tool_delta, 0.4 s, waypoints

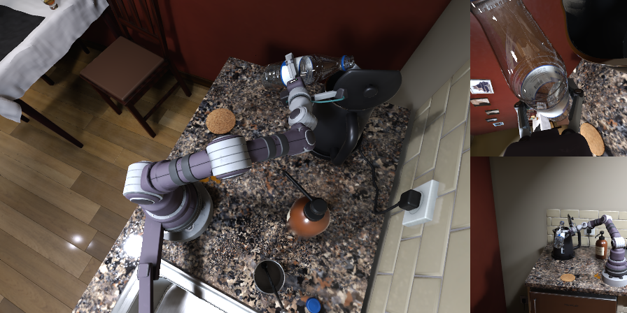R 103 471 426, 6 34 94, 43 84 -33, 59. Camera 681, -8 91 40, 100 9 0

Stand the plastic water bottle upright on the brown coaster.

R440502507495492440498
